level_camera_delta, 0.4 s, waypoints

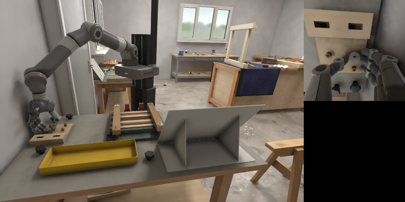R -569 476 754, -2 100 0, -98 -2 -18, 34, tips 0 -30 176, 30 27 178, 0 27 178, -30 28 178. Base. Camera 1353, 1 37 93, 100 -3 0

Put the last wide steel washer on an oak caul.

R498500500500500499489t500506500i500495500m500495500r500495500 B500500500
